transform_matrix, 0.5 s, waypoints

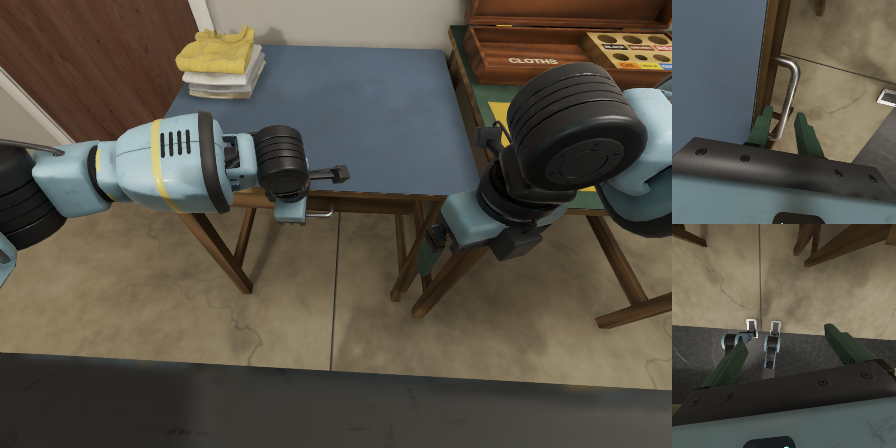R 388 -161 879, -1 0 -100, 30 -95 0, 108. L 548 96 747, 29 1 -96, -96 0 -29, 32. Base. Head 3 57. Camera 205 4 1230, 54 3 -84, 5 -100 0
right matrix: 0.954 0.299 -0.009 0.388 0.299 -0.954 -0.004 -0.161 -0.010 0.001 -1.000 0.879; gripper: 0.108
left matrix: 0.005 -0.958 0.287 0.548 -1.000 -0.003 0.006 0.096 -0.005 -0.287 -0.958 0.747; gripper: 0.032
base: 0.000 0.000 0.000
head: 0.051 0.999

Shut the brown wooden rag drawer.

right matrix: 0.958 0.288 -0.010 0.387 0.288 -0.958 -0.004 -0.161 -0.010 0.001 -1.000 0.880
left matrix: 0.004 -0.960 0.281 0.507 -1.000 -0.004 0.000 0.114 0.001 -0.281 -0.960 0.827; gripper: 0.075
